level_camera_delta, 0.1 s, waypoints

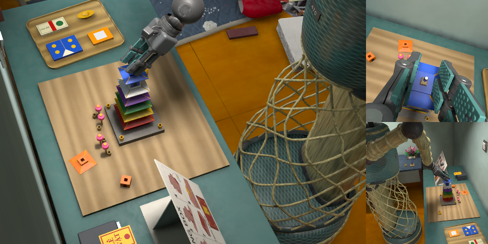R -63 1175 967, -63 73 -27, -38 1 92, 29. Camera 1478, 6 83 55, 100 -7 0

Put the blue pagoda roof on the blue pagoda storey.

R500513500500500500498
